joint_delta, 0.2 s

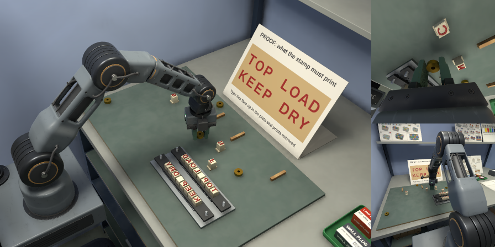R joints 3 39 90 1 50 -70, 568 -21 71, 1 1 -100, 92 -39 0, 27. Torso joints 504. Base. Camera -12 -851 1070, 39 62 -69, 84 -54 0

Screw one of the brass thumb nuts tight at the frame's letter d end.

R500461551499489288473 B500500500
